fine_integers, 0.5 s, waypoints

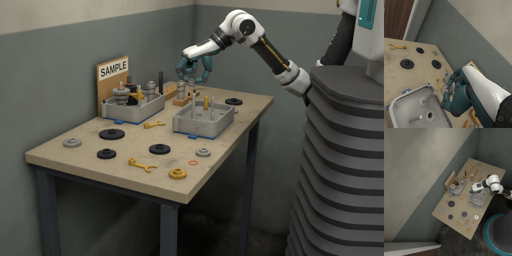R 467 -232 941, 18 2 -98, 97 18 18, 8, tips 18 30 107, 19 62 109, 6 45 62, -10 42 56, -22 42 51. Base. Camera 461 963 1261, 0 -93 -36, -100 -1 4
46688,-23208,94149,19187,23163,2020,789,1769,3039,10690,1893,6186,10862,615,4471,6245,-1046,4244,5591,-2203,4191,5067,0,0,0

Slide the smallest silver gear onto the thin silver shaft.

46678,-22209,93949,18553,23515,1955,0,1995,4904,9647,2160,4282,9706,615,4422,6269,-1067,4266,5567,-2164,4190,5060,-11,22,0
